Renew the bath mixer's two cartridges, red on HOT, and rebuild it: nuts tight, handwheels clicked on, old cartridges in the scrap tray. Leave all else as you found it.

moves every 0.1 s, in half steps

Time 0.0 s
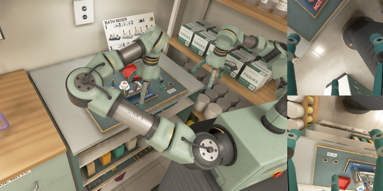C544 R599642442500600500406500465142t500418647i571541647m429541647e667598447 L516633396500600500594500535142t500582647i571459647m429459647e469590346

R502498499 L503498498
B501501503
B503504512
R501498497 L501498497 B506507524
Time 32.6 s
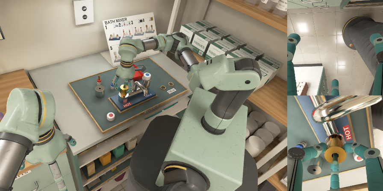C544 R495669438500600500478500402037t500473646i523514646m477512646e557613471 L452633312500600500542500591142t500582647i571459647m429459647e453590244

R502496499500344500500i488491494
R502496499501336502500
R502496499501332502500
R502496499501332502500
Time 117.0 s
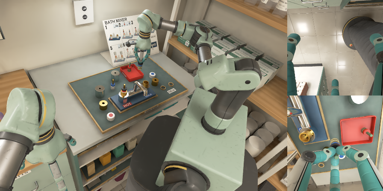C544 R513657486501600499509501600002t500493645i509505646m491504646e582603472 L452633312500600500542500591142t500582647i571459647m429459647e453590244

R467630580503522501500
R482628546503514501500
R494604522
R498574505503504501500
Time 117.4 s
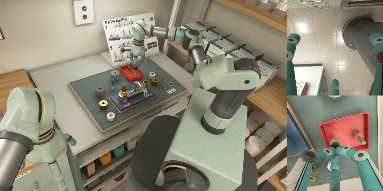C544 R509676497501600500519500598002t500493645i509505646m491504646e575610473 L452633312500600500542500591142t500582647i571459647m429459647e453590244

R503542501
R501518497501502502500
hold
hold
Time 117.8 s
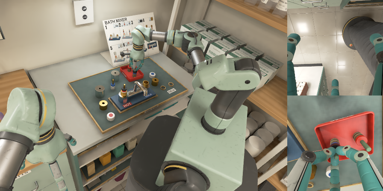C544 R509681497501600500520500598002t500493645i509505646m491504646e575612473 L452633312500600500542500591142t500582647i571459647m429459647e453590244

hold
R503498496500498500500t500514492i480489486m519491487
Rt500505497i493496496m507497496
Rt500499500i501500500m499500500
R502492499500498500500t500498500i502501500m498501500
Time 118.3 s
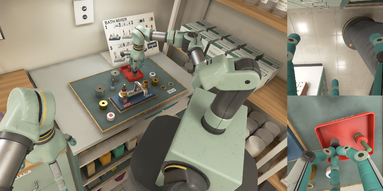C544 R509681497500600500519500598005t500492646i510506647m490505646e575612473 L452633312500600500542500591142t500582647i571459647m429459647e453590244

R502476499500500500500t500497500i503501500m498501500
R498454497t500496500i503502500m497502500
R484428479500500500500t500487500i510506500m490506500
R465412458500496500500t500479501i516510500m483510500
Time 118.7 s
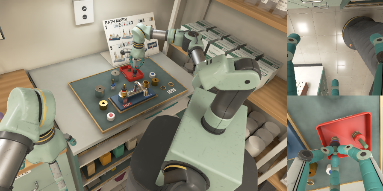C544 R509678497500600500519500598011t500488646i513507647m487507646e575610473 L452633312500600500542500591142t500582647i571459647m429459647e453590244

R437418428500492500500t500481501i515509500
R412434403500488500500
R392460384500486500500m496503500e407468485
R385484376500486500500
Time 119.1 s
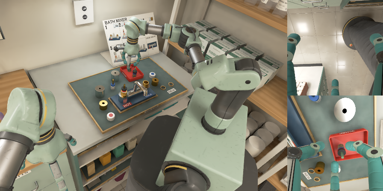C544 R497666485500600500515500599049t500467647i528516647m471516646e567605472 L452633312500600500542500591142t500582647i571459647m429459647e453590244

R389510379500486500500
R400530386500488500500
R425544414500490500500
R452548442
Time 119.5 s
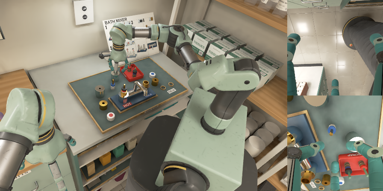C544 R481669468501600500508500600050t500467647i529517647m471516646e552604468 L452633312500600500542500591142t500582647i571459647m429459647e453590244

R476536470499496503500
hold
hold
hold
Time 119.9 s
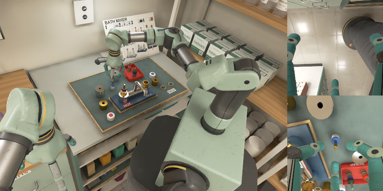C544 R478674464500600500506500600050t500467647i529517647m471516646e549607468 L452633312500600500542500591142t500582647i571459647m429459647e453590244

R501498497500500500500
hold
hold
R500516500t500505500i496498500m503498500
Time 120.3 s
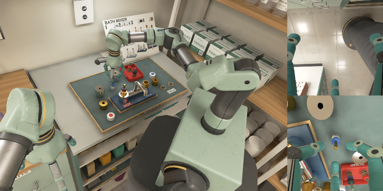C544 R478674464500600500506500600050t500467647i529517647m471516646e549607468 L452633312500600500542500591142t500582647i571459647m429459647e453590244

R501536502t500506500i495497500m504498500
R501558502t500506500
R502570499t500506500i495497500m504498501
R502566499t500506500i495497500m504498501
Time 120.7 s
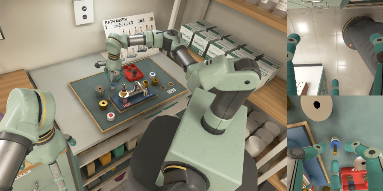C544 R478681464500600500506500600039t500474647i524514647m475514646e548611468 L452633312500600500542500591142t500582647i571459647m429459647e453590244

R502552499t500506500m504498500
R502532499500500500500t500506500i495497500m505497500
Rt500506500i495497500m505497500
Rt500506500i495497500m505497500
